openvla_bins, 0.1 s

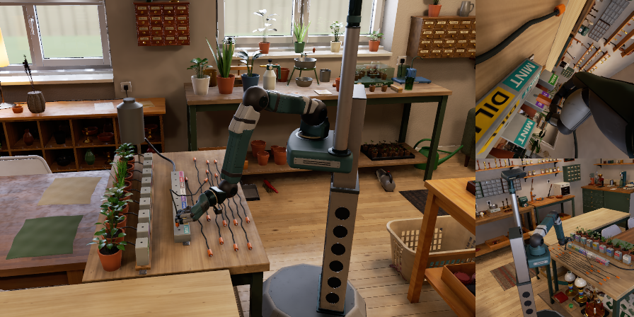R -234 219 1582, -96 24 11, -2 35 -94, 0, tips 18 37 106, 19 52 108, 6 45 63. Base. Camera 909, 1 -92 -39

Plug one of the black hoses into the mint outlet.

129 129 128 128 129 126 0 128 128 128 128 128 128 128 128 128 128 128 128
